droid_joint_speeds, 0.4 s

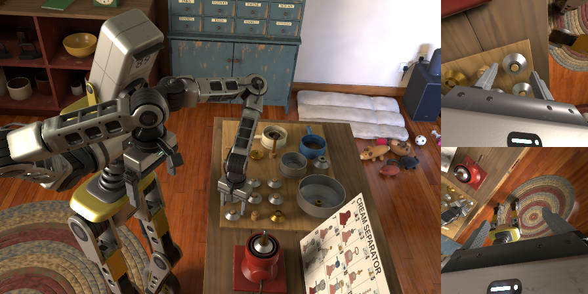R joints 158 35 -122 90 -38 105 -134, 354 -192 1330, 0 0 -100, 0 -100 0, 110. L joints 80 59 -115 123 -115 65 -13, 317 229 846, 0 0 -100, -100 -10 0, 67. Torso joints 465. Base. Camera 840 -676 2036, -41 63 -66, 82 57 4

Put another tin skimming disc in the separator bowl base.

[0.00, 0.00, 0.00, 0.00, 0.00, 0.00, 0.00, 0.00, -0.05, -0.02, -0.01, -0.04, -0.04, -0.04, 0.01, 0.39, 0.000, 0.000, 0.000, 0.000]
